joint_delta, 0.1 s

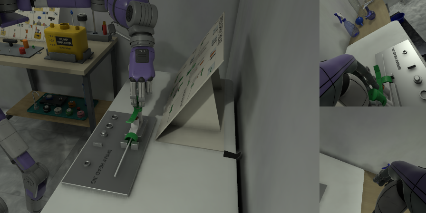R joints 138 41 -63 92 -101 107 -134, 520 -185 417, 0 0 -100, 100 0 0, 96, tips 15 -12 123, 21 106 124, 4 106 125, -13 107 122. L joints 112 49 -85 84 101 -57 -23, 591 171 111, 0 0 -100, -58 82 0, 20, tips 15 -29 124, 24 -64 125, 5 -64 125, -10 -41 58. Torso joints 429. Camera 950 -343 508, -41 72 -56, 86 51 3

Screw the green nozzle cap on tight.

R500500500500500500500500 L529523453600314538850502t500500499i500498500m500497500r500500501
